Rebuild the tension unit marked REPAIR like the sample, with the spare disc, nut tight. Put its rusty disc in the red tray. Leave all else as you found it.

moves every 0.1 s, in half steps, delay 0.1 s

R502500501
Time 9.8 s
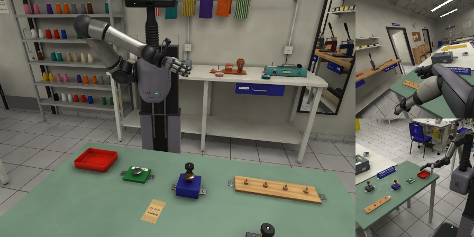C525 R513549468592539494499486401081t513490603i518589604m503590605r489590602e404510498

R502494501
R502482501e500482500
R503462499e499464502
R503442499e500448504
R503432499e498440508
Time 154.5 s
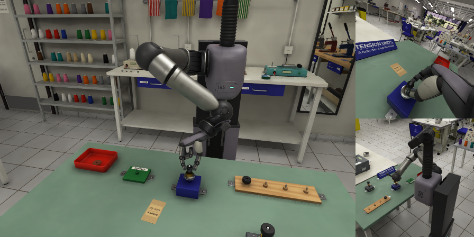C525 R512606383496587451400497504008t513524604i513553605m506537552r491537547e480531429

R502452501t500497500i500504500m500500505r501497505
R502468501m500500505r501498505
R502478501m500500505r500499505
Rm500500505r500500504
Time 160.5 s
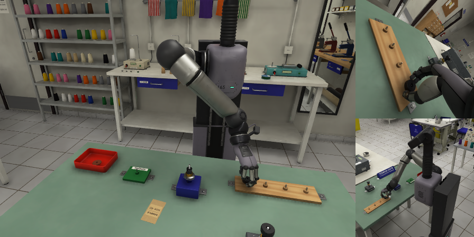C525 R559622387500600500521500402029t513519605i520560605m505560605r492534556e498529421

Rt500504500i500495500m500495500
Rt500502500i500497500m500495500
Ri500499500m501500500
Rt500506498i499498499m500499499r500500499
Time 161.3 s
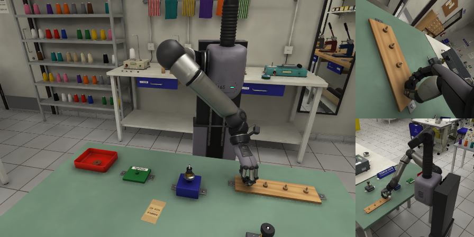C525 R559622387500600500521500402020t513523604i520556606m505555605r492534553e498529421

Rr500500498
Rr500500498
hold
Rr500500498
hold
R502494501
R502488501r500501498
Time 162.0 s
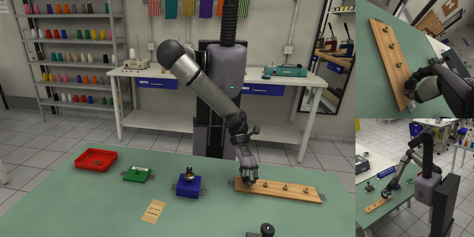C525 R559622387500600500521500402020t513522604i520555605m505555605r492534550e498529421

R501476503
R499462502
R493446500
R480434498r500501499
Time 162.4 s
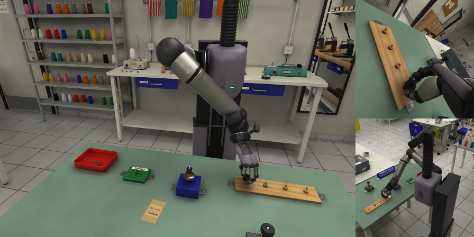C525 R559619387500600500520500402020t513522604i520555605m505555605r492535548e497526422

R455426497e451446541
R427422495e429444556
R403426492e413450567
R385434491e407456578
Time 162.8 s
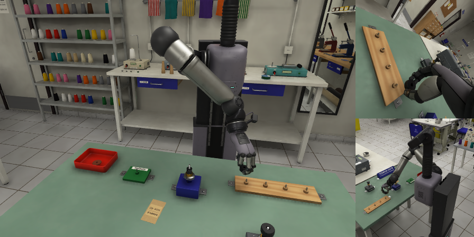C525 R553609386500600500521500402020t513522604i520555605m505555605r492536547e491518427

R376446491e409468582
R373458489e413478584
R372470491e421488581
R374480490e429496575
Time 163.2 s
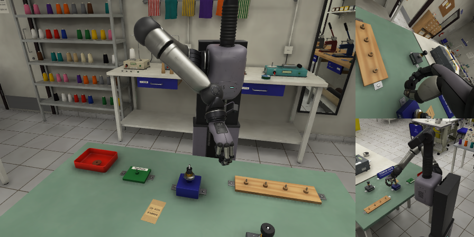C525 R535600385500600500521500402020t513522604i520555605m505555605r492536547e477512440

R388492491e443504562
R406504492e455510546
R436514495
R463518497
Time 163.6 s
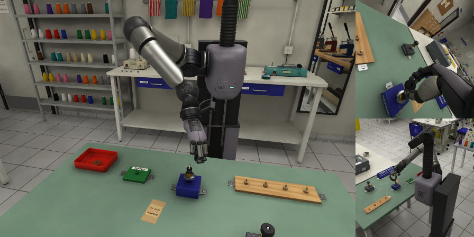C525 R517598383501600500521500402020t513522604i520555605m505555605r492536547e467512450

R482516499
hold
hold
hold
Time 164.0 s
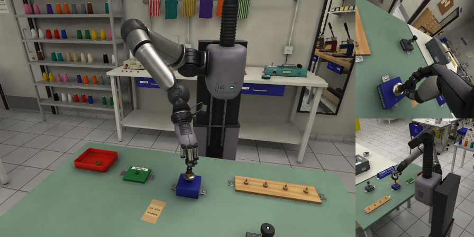C525 R511600382500600500521500402020t513522604i520555605m505555605r492536547e465514451

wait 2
R503500499
R503504499
R502508501
hold
R502504501
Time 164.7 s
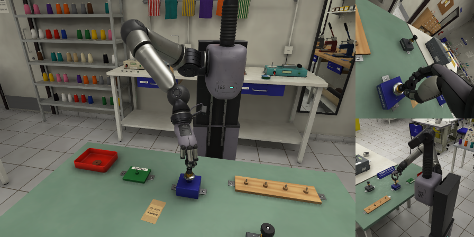C525 R511601382500600500521500402020t513522604i520555605m505555605r492536547e465515451

hold
hold
R502504501
R502508501
R502510501
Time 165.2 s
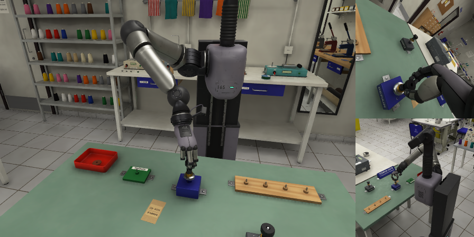C525 R511602382500600500521500402020t513522604i520555605m505555605r492536547e464515451

R502512501
hold
hold
hold
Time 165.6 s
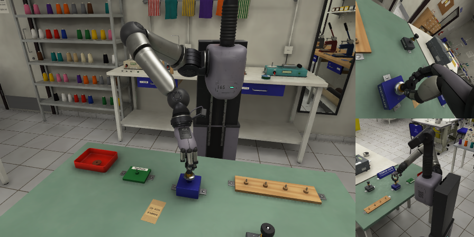C525 R511604382500600500521500402020t513522604i520555605m505555605r492536547e464516450

hold
hold
R502500501500512500500
R502500501500524500500
R503500502500548500500
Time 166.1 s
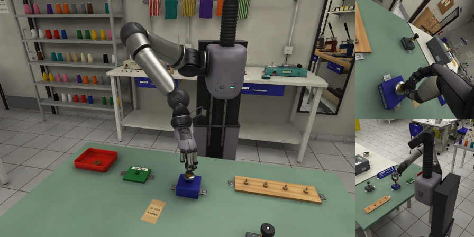C525 R511604382500600500520500402020t513522604i520555605m505555605r492536547e464517450

R503500502500572500500
R502500501502600501500
R502500501500622500500
R502500501500636500500e575500426
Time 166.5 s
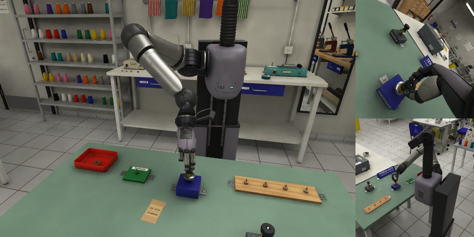C525 R511604382500600500488500401020t513522604i520555605m505555605r492536547e466518446

R503500502499644502500
R503500502499646502500t502511498
R503498502499648502500
R503498502499648502500
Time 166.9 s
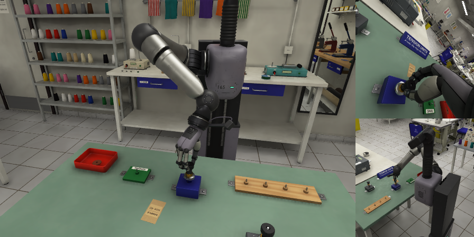C525 R511604382501600500425501434020t513522604i520555605m505554605r492536547e478518435

R503500502500648500500
R503500502502646501500
R504500500500646500500
R504500500500646500500
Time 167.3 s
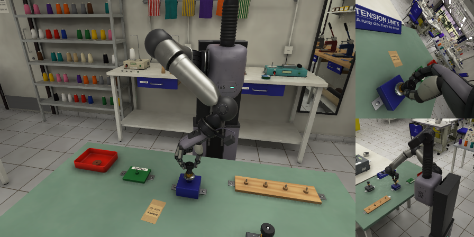C525 R511604382500600500400500507020t513522605i520555605m505554605r492536547e489522427

R504500500500648500500
R503500499500648500500
R503500499500648500500
R503500499500646500500
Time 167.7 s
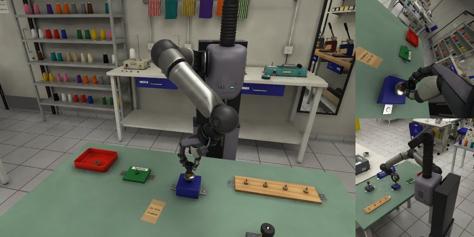C525 R512604382500600500434500575020t513522605i520555605m505554605r492536547e493530423

R500500500500646500500
R500500500500646500500
R500500500500648500500
R500500500500648500500
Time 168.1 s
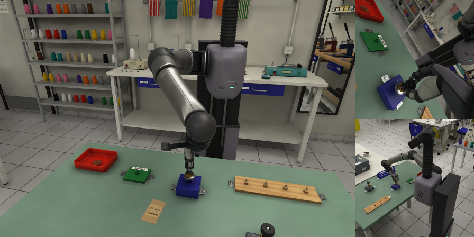C525 R512604382500600499505501600020t513522605i520555605m505554605r492536547e489535423

R500500500501648498500e404506555
R500500500501648498500
R500500500501648498500
R499498502500648500500
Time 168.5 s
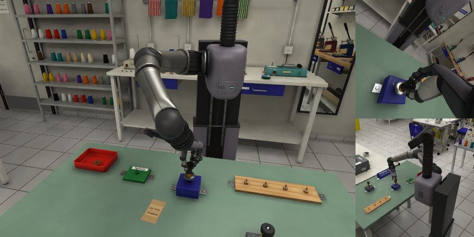C525 R512604382500600500574501567020t513522605i520555605m505554605r492536547e476535430

R499500502500648500500
R501500503498648499500
R501500503498644499500
R501500503497624498500
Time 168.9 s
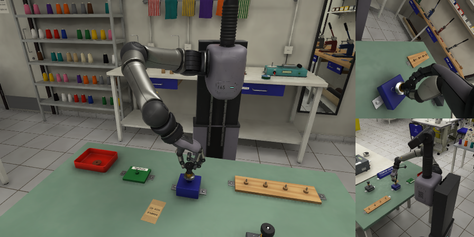C525 R511604382499600501600501495020t513523605i520556605m505555605r492536547e463531443

R502500504498596496500
R502500504497560498500
hold
hold
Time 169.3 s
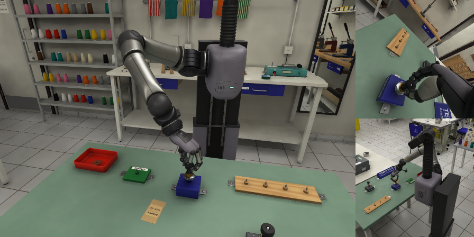C525 R511604382500600500581500441020t513523605i520555605m505555605r492536547e462522450

R502498501500504500500
hold
hold
R502500501500498500500t502508498i500496499m499496499
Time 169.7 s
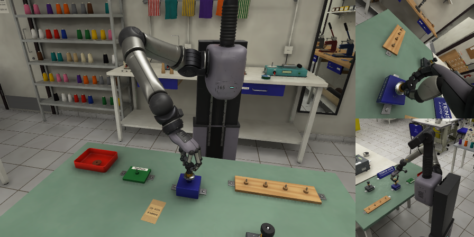C525 R511604382500600500578500437020t513523605i520555605m505555605r492536547e463520450

R501500503500494500500t501503500i500499500m500499500
R501500503500486500500t500499500i500501500m500501500
R502500501500476500500t500498500i500502500m501502500
R503500502500452500500t500497500i500503500m500503500
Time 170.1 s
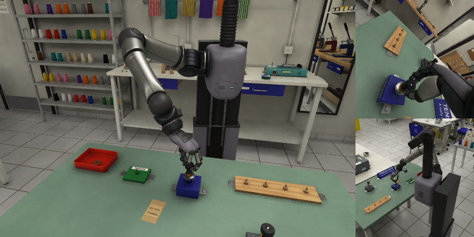C525 R511604382500600500580500440023t513521605i520557605m505556605r492536547e462521450

R503498502500426500500t500496500i500504500m500504500
R502498501499396502500t500495500i500504500m500506500r500499504
R502496501500376500500r500498505
R502498501500362500500t500498500r500498506
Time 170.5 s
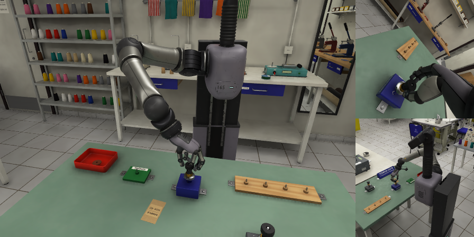C525 R511604382499600500597501475032t513517605i520561605m505561605r492535549e460529448

R504496500501356498500r500499505
R506496501501352498500
R505496503501352498500r500500502
R504498505501352498500
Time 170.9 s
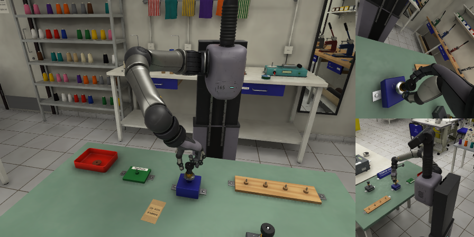C525 R511604382499600500588501548034t513516605i520562605m506563605r492534555e469535436

R502498504501354498500
R503498502502354501500
R503496502502354501500
R503496502502352501500
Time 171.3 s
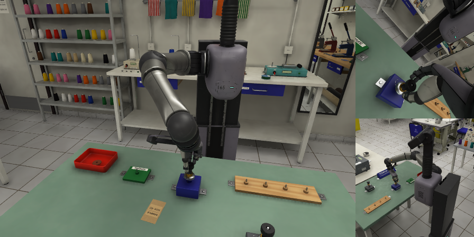C525 R512604382500600499529501596034t513516605i520562605m506563605r492534555e483538425

R501496503502352501500
R501496503502354501500
R502498501500354500500
R502498501500354500500
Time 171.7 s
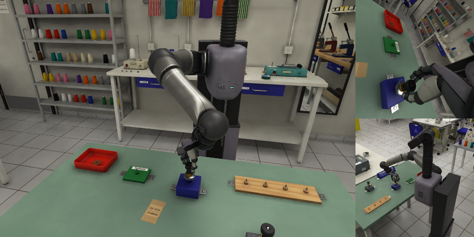C525 R511604382500600500453500588034t513516605i520562605m506563605r492534555e491535422

R502498501500354500500
R502498501500354500500
R503496502500354500500
R503498502499354502500
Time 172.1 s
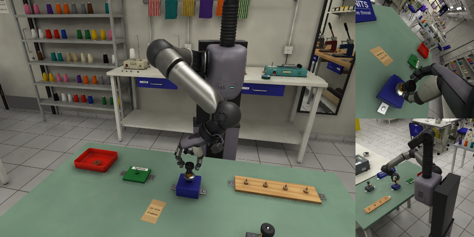C525 R511604382501600500405501530034t513516605i520562605m506563605r492534555e490528424

R502498504499354502500
R502498504499354502500
R502498504502352501500
R503498502502352501500
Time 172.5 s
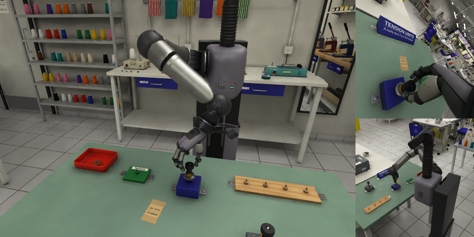C525 R511604382500600500411500455034t513516605i520562605m506563605r492534555e482522431

R505498503500352500500
R505498503500354500500e409510586
R504498505499358502500
R502498504497378501500
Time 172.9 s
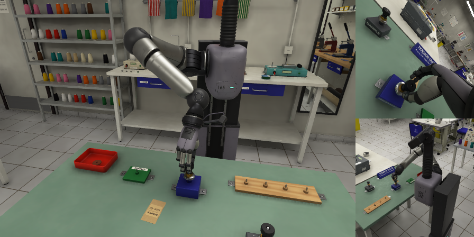C525 R511604382500600501468501405034t513516605i520562605m506563605r492534555e469521442

R502496501497404501500
R503496499498440499500
R503496499498468499500
R503498499
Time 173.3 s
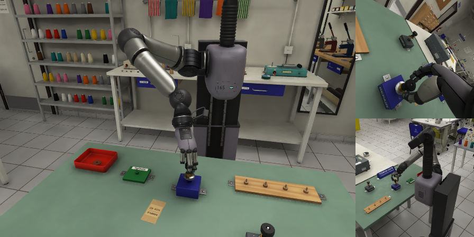C525 R511604382500600500517500402034t513516605i520562605m506563605r492534555e462521450

hold
hold
hold
R502500501500502500500t500505500i500495500m500496500
R502500501500504500500t500506500m500495500
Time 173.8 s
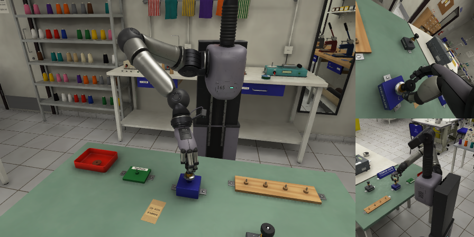C525 R511604382500600500520500402034t513516605i520562605m506563605r492534555e461521451

R502498501500506500500t500506500i500494500m500495500
R502498501500510500500t500505500i499494500m500495500
R502498501500528500500t500501500i499494500m500495500
R503500502500550500500i500499500m500495500
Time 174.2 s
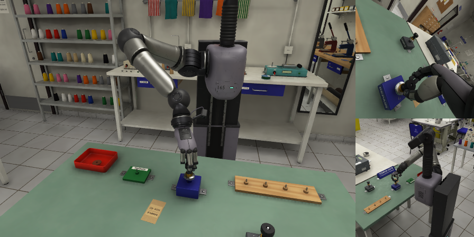C525 R511604382501600500518500402023t513521605i520556606m506557605r492534555e461521451

R503500502502586501500t500503499i500497499m500499499
R502500501502616501500t501508498i499495499m500498499e550498437
R502498501499636502500t501512497i499493498m499496498r500500498
R502498501499646502500t502513497i499492498m499494498
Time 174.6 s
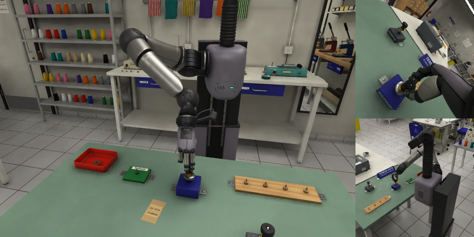C525 R511604382501600501482501402022t512521605i520555606m506556605r492534555e465521446

R502498501498650503500r500500497
R502498501499650502500
R503498502499650502500m500496499r500500498
R503498502499650502500e572536442
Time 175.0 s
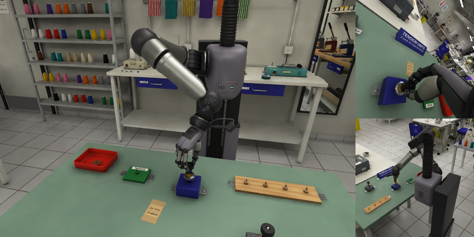C525 R511604382501600501418501443020t512522605i521554606m505554605r492534552e478521434

R503498502499652502500r500500498
R503498502499652502500
R503498502500650500500
R502498501500650500500m500496498r500501498
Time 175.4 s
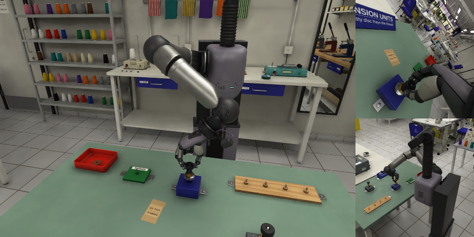C525 R511604382500600500402500519020t512522605i521554606m505555605r492534550e488527426

R502498501500650500500
R502498501500650500500
R502498501500650500500
R502498501500650500500i498493498r500501499
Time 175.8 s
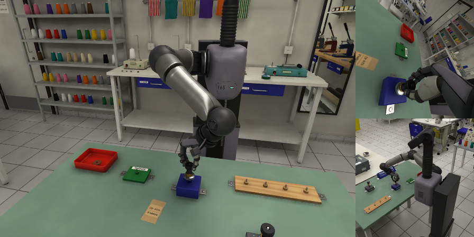C525 R512604382500600500445500583020t512522605i521554606m505555605r492535548e491534422

R502498501500650500500
R502498501500650500500
R502498501502650501500
R502498501503652499500
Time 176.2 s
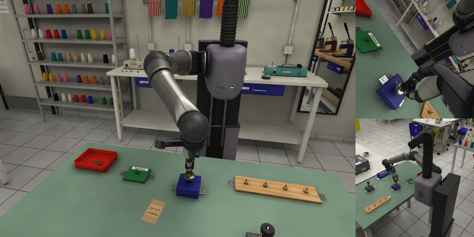C525 R512604382500600499521501598020t512522605i520555606m505555605r492536548e486537424

R502498501501652498500
R502498501501652498500
R501498503500650500500
R501498503500650500500
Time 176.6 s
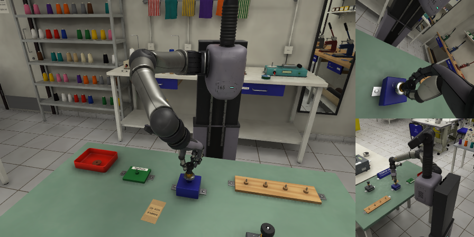C525 R512604382499600500585501553020t512522605i520555606m505555605r492536547e472536433

R501498503500650500500
R502498501498646499500
R503498502498626496500
R503498502498598496500
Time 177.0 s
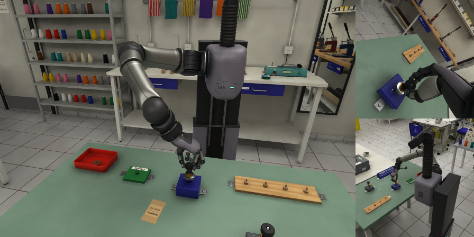C525 R511604382498600501597502477020t512523605i520556606m505555605r492536547e461531446

R502498504498560496500
hold
Rt502508498i499493498m500497499r500501499
R502498501500504500500
